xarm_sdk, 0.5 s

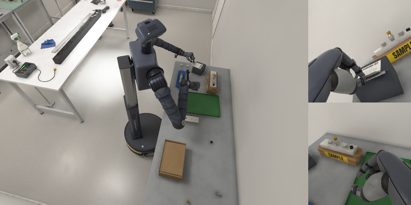R 457 -57 1041, 24 60 -77, 93 -37 0, 9, tips 15 30 124, 15 64 125, 6 44 74, -10 40 66, -21 39 60. L 630 327 943, 48 -50 -72, -59 43 -69, 0, tips 16 -42 124, 18 -53 125, 6 -44 67, -9 -40 59, -21 -40 53. Base. Camera -146 -924 2126, 16 57 -81, 97 -26 1
right.set_servo_cartesian([456.8, -57.2, 1041.2, -179.9, -40.0, 68.3])
right.set_gripper_position(77)
right.move_thumb(15.1, 30.1, 124.3)
right.move_index(15.1, 63.8, 125.4)
right.move_middle(6.4, 43.9, 73.9)
right.move_ring(-9.9, 40.1, 65.8)
right.move_little(-21.5, 39.2, 59.7)
left.set_servo_cartesian([629.7, 327.0, 943.0, -136.4, -5.0, -130.7])
left.set_gripper_position(0)
left.move_thumb(15.5, -42.0, 123.5)
left.move_index(17.6, -52.8, 124.6)
left.move_middle(6.4, -43.9, 66.6)
left.move_ring(-9.4, -39.9, 58.7)
left.move_little(-21.1, -39.7, 53.0)
base.move(0.0, 0.0, 0.0)

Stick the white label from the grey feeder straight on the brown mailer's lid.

right.set_servo_cartesian([456.1, -56.9, 1041.7, -179.9, -40.0, 68.4])
right.set_gripper_position(79)
right.move_thumb(15.1, 29.8, 124.2)
right.move_index(15.5, 64.2, 125.3)
right.move_middle(6.4, 43.8, 74.0)
right.move_ring(-9.9, 40.8, 65.3)
right.move_little(-21.3, 39.2, 60.0)
left.set_servo_cartesian([618.5, 337.8, 1016.8, -136.4, -5.0, -130.7])
left.move_thumb(17.2, -52.8, 119.5)
left.move_index(18.9, -41.8, 120.4)
left.move_middle(6.5, -44.9, 62.7)
left.move_ring(-10.2, -41.3, 56.7)
left.move_little(-21.0, -40.7, 51.3)
